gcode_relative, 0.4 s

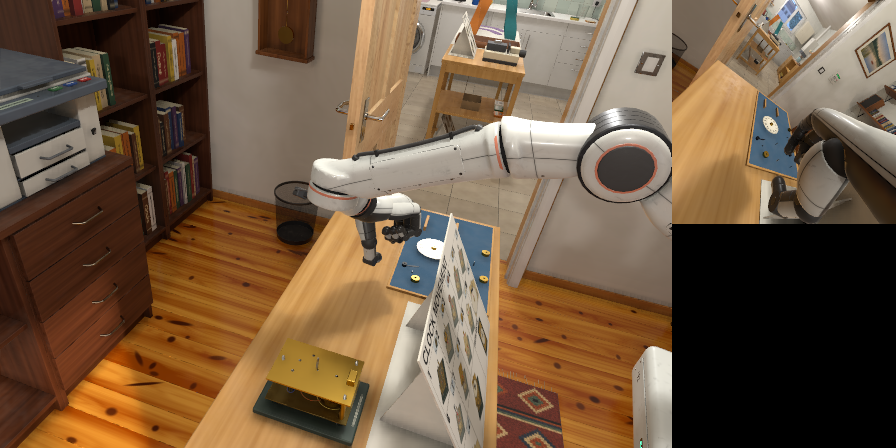R 682 -119 952, -23 -18 -96, -15 -96 22, 27, tips 23 31 160, 24 96 157, 9 62 105, -14 57 93, -30 55 85. Base. Camera 445 685 1537, 35 -77 -54, -87 -47 10

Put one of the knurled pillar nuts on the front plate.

G91 G1 X-31.7 Y-77.1 Z-39.6 A7.2 B1.3 C-7.0 S24.1
M100 (thumb) -0.2 -0.9 0.8
M100 (index) 0.3 -0.4 0.1
M100 (ring) 0.1 -0.1 1.2
